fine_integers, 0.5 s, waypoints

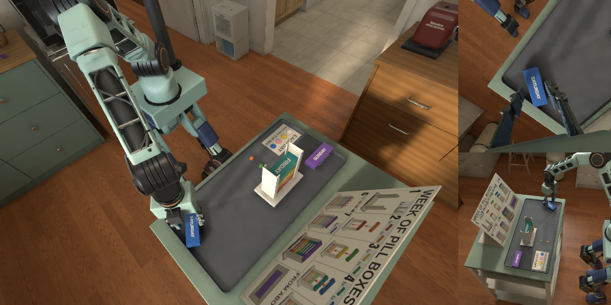R 470 -271 58, 0 0 -100, 63 78 0, 53. Camera 751 -319 717, -44 37 -82, 73 68 -9
46988,-27080,5751,-10408,-29627,33,5275

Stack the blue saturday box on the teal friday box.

47574,-27242,3315,-10395,-29628,36,5275
